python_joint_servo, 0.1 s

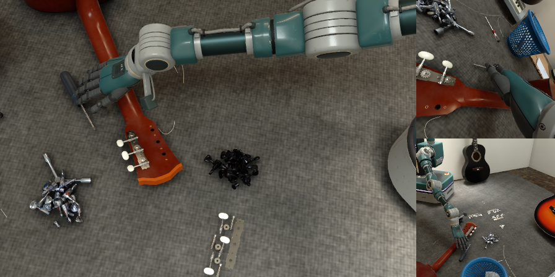R joints 44 40 1 23 19 -48 0, 546 -633 32, -21 -3 -98, 79 -59 -16, 30, tips 56 104 74, 26 143 97, 4 153 102, -18 145 98, -39 122 86. Torso joints 9. Camera 823 -87 1004, -34 -33 -88, -80 60 8
arm.servo_j([0.774, 0.693, 0.013, 0.399, 0.324, -0.840, -0.007])
arm.gripper.move(0.030)
arm.move_thumb(0.056, 0.104, 0.074)
arm.move_index(0.026, 0.143, 0.097)
arm.move_middle(0.004, 0.153, 0.102)
arm.move_ring(-0.018, 0.145, 0.098)
arm.move_little(-0.039, 0.122, 0.086)
torso.move(0.009)

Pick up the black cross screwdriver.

arm.servo_j([0.769, 0.692, 0.011, 0.407, 0.321, -0.839, -0.002])
arm.move_thumb(0.056, 0.104, 0.075)
arm.move_ring(-0.018, 0.144, 0.098)
arm.move_little(-0.040, 0.124, 0.084)
